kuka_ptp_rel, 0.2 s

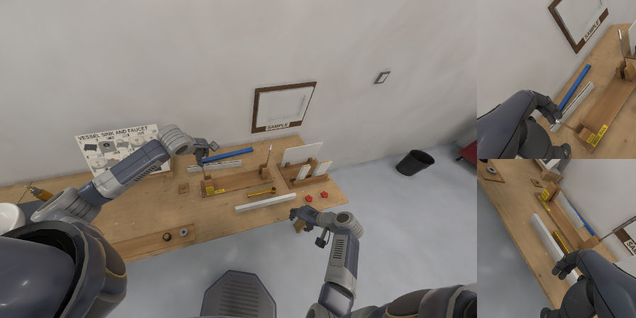R joints 61 0 -35 84 37 -76 -81, 395 -230 926, 1 -1 -100, 66 75 0, 54, tips 15 12 124, 23 81 125, 6 81 125, -10 41 66, -22 39 60. L joints 56 62 -82 105 39 -77 44, 516 220 1174, 0 -1 -100, -100 -1 0, 40, tips 15 -20 125, 24 -74 125, 6 -74 125, -9 -40 66, -21 -39 60. Torso joints 821. Base. Camera 103 22 1679, 65 8 -76, 13 -99 1

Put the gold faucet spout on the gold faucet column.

R: PTP_REL {A1 0.25, A2 -0.02, A3 0.25, A4 -0.01, A5 0.16, A6 -0.27, A7 -0.43}
R: GRIP(53.7)
L: PTP_REL {A1 -0.26, A2 0.04, A3 -0.02, A4 0.37, A5 -0.24, A6 -0.39, A7 0.46}
SET_base({forward 22.6, left -30.9, turn_left -2.01})
